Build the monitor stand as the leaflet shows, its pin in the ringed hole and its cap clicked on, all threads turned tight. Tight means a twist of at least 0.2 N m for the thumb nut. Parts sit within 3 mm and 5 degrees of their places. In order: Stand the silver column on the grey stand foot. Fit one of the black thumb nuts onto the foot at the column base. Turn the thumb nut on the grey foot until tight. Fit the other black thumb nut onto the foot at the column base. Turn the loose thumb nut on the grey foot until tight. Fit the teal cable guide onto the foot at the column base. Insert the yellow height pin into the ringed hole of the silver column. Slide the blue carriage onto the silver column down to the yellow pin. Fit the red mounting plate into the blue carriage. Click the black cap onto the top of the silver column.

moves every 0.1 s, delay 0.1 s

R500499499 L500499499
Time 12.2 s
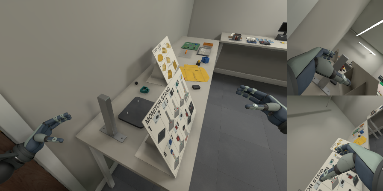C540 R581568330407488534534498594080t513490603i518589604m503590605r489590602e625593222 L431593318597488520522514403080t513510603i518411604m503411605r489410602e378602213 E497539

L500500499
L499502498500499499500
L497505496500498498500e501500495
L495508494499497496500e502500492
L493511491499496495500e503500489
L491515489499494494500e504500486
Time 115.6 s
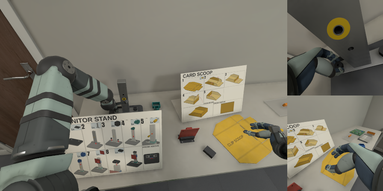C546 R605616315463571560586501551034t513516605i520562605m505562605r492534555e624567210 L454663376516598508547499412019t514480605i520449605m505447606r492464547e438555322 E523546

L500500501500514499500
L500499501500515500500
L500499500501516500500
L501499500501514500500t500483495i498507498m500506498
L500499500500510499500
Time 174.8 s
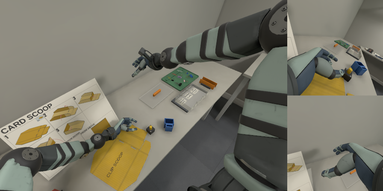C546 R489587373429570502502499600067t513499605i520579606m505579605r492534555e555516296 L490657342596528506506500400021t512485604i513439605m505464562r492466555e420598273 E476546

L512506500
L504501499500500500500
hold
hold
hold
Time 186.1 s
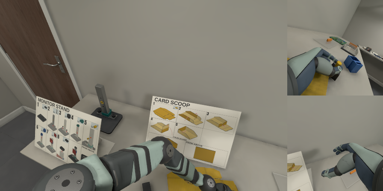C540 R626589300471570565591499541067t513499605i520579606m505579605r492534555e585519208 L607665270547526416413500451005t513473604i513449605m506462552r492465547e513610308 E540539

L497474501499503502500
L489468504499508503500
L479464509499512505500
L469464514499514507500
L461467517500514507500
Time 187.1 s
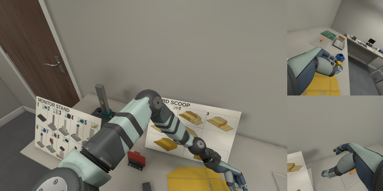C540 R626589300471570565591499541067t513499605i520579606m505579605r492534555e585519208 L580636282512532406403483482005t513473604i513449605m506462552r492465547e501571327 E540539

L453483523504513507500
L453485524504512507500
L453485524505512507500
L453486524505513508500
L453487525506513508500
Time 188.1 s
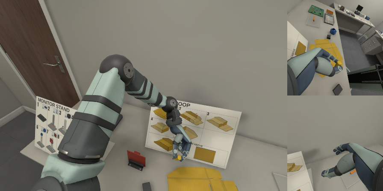C540 R626589300471570565591499541067t513499605i520579606m505579605r492534555e585519208 L529621308460543419413454518005t513473604i513449605m506462552r492465547e480544326 E540539

L460492528508514511500
L462493528509515512500
L463495528509515512500
L464497528509514511500
L465498528509514511500
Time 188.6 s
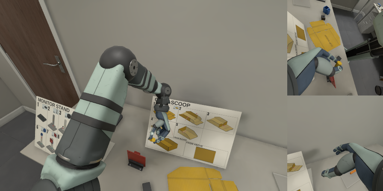C540 R626589300471570565591499541067t513499605i520579606m505579605r492534555e585519208 L507617324433542439431434530005t513473604i513449605m506462552r492465547e485537320 E540539

L465499527508514511500
L465501527508514511500
L465503527509514511500
L466504527509514510500
L465506527508514510500
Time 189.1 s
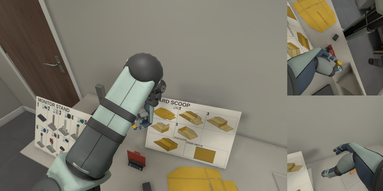C540 R626589300471570565591499541067t513499605i520579606m505579605r492534555e585519208 L487617340413534464454417532005t513473604i513449605m506462552r492465547e501539313 E540539

L463508527508515510500
L462511528508515509500
L461513528508515508500
L459515529508516507500
L458516530508516507500
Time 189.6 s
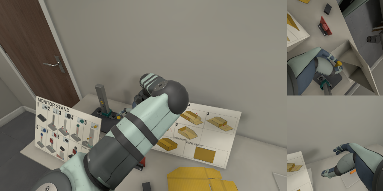C540 R626589300471570565591499541067t513499605i520579606m505579605r492534555e585519208 L467621356402521493478407528005t513473604i513449605m506462552r492465547e516556309 E540539

L458518529508516506500
L457520529508517505500
L457521529508517504500
L458522528508517503500
L460521527509517501500
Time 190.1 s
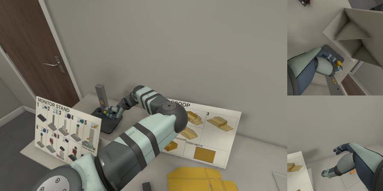C540 R626589300471570565591499541067t513499605i520579606m505579605r492534555e585519208 L446630373404508525497402519005t513473604i513449605m506462552r492465547e519575312 E540539

L463520526509517500500
L470517522508517499500
L477514518508516498500
L486509512507512498500
L494505507505508498500t501492499r500499500
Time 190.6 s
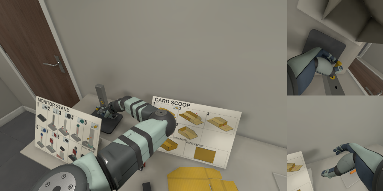C540 R626589300471570565591499541067t513499605i520579606m505579605r492534555e585519207 L430638388416501554501400504005t513473604i513449605m506462552r492465547e514588317 E540539

hold
hold
hold
hold
L499499499
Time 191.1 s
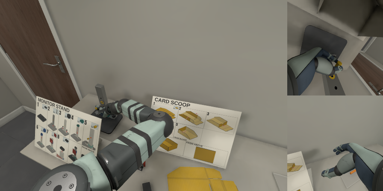C540 R626589300471570565591499541067t513499605i520579606m505579605r492534555e585519208 L428640390420500560500400500005t513473605i513449605m506462552r492464547e513589317 E540539

hold
L500499501501500500500
L501498504
L502498504501501500500
L502498504501501499500
L502499504
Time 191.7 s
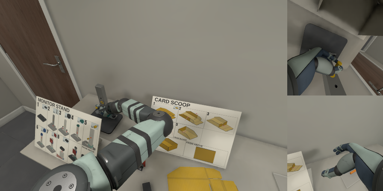C540 R626589300471570565591499541067t513499605i520579606m505579605r492534555e585519208 L429639391420499561500400499005t513473605i513449605m506462552r492464547e512589318 E540539

L502499505
L502499505
L502499505
hold
hold
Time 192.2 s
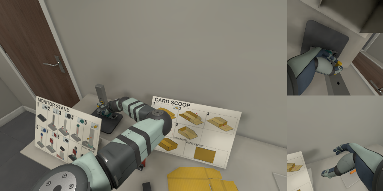C540 R626589300471570565591499541067t513499605i520579606m505579605r492534555e585519207 L430639394421499561499400498005t513473605i513449605m506462552r492464547e511589319 E540539

hold
hold
hold
L500500499
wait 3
L501499502
L502499505
L502499506
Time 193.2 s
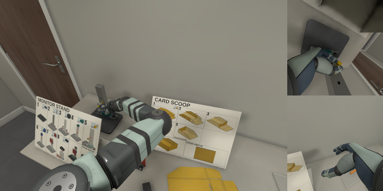C540 R626589300471570565591499541067t513499605i520579606m505579605r492534555e585519208 L431639395421499561499400498005t513473605i513449605m506462552r492464547e511589319 E540539

L502499505
L503499505
L502499505
L501499503
hold
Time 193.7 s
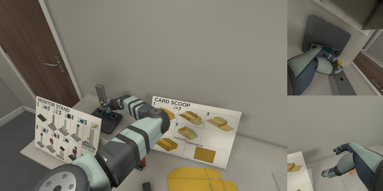C540 R626589300471570565591499541067t513499605i520579606m505579605r492534555e585519207 L432639399421500561499400498005t513473605i513449605m506462552r492464547e510588320 E540539

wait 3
L500499500
hold
hold
Rt500496500i500505500m500504500 Lt500495499i500504499
Lt499500500i500501500
Lt500501500i500499500
Lt500501500
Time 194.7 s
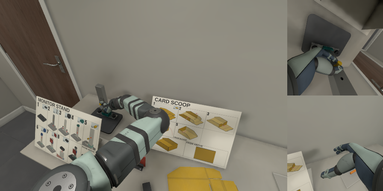C540 R626589300471570565591499541075t513495605i520583606m505583606r492534555e585519208 L432639399421500561499400498006t513474605i513448605m506462552r492464547e510588320 E540539

Lt500501500i500499500
Lt500501500i500499500
Lt500505500i500495500
Lt500507500i500493500m500500502r500501504
Lm500502506
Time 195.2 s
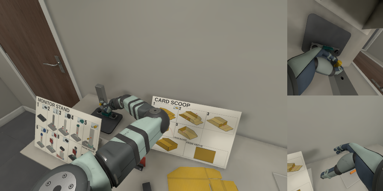C540 R626589300471570565591499541076t513495605i520584606m505583605r492534555e585519207 L432639399421499561499400498011t513477605i513445605m506462552r492464547e510588320 E540539

Li500497500m500500506r500501504
Lt500501499m500500505r500501505
Lm500500505
R500504495 L504500495t499500500r500501504
R500513488501500500500 L512500489
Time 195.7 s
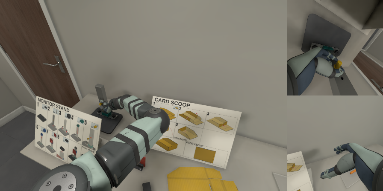C540 R626589300471570565591499541076t513495605i520584606m505583605r492534555e585519207 L432639399421499561499400498017t513481604i513440605m506463561r492466554e510588320 E540539

R501523479502501500500 L519499485
R502532472503501501500 L521498482
R502538467504501501500 L520494485499497498500
R501540465504502501500 L517488492497493494500
R498539466504502500500 L513478499495490491500
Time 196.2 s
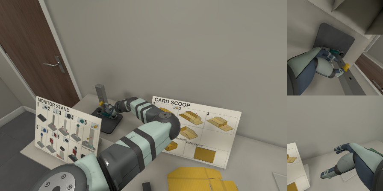C540 R627605288472567569592498540076t513495605i520584606m505583605r492534555e593524202 L442638392419502559497400499017t513481605i513440605m506463562r492466555e517586314 E540539

R496539466505502500500 L510469506493489489500
R496539465505502501500 L509461509492488488500
R496539465504502501500 L510457508492488487500
R496538464503501501500 L512455505494487487500
R496537464503501501500 L515455500497486488500
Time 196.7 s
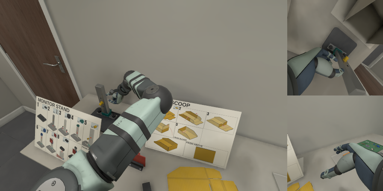C540 R626626270474561575593496536076t513495605i520584606m505583605r492534555e606541189 L448620395412527539474404509017t512481605i513440605m506463562r492466555e508564320 E540539

R496537463 L518456495500486489500
R498537462501500501500 L520456490503486489500
R501535462501500501500 L520457485505486490500
R504534461 L520458481507487491500
R507531461500500501500 L517464480506490493500
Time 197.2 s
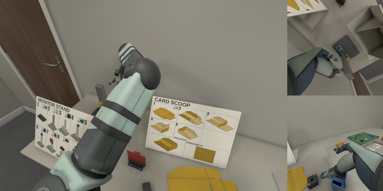C540 R626646250473558577594497535076t513495605i520584606m505583605r492534555e612561175 L459598390412544517454411496017t512481605i513440605m506463562r492466555e498543317 E540539

R509529462499500502500 L511473483504493496500
R508525471 L506485489502496498500
R506520484500500501500 L502494496
R503512494501500501500
R500504499
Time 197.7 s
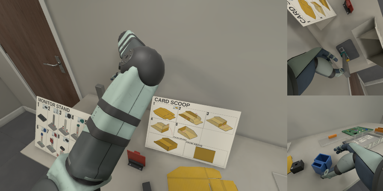C539 R631660236471558577594500535076t513495605i520584606m505583605r492534555e611573166 L464588384413548512450414486017t512481605i513440605m506463562r492466555e498533310 E540539

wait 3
L498500500
hold
R498498500
hold
hold
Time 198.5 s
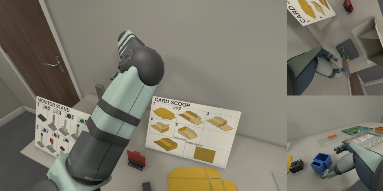C540 R631660236471557577594500535076t513495605i520584606m505583605r492534555e611575165 L464588384413548512450414487017t512481605i513440605m506463562r492466555e498534310 E540539

R499499500
hold
E499500
E485501
E459504
E425507
E394511
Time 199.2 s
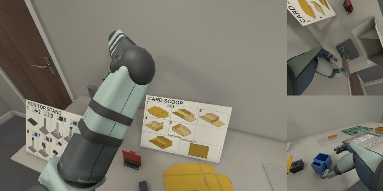C540 R629660248464557574590500544076t513495605i520584606m505583605r492534555e616575175 L449588380413548504452414482017t512481605i513440605m506463562r492466555e491533309 E535539

E368513
E353514
E349515
E357514
E376512
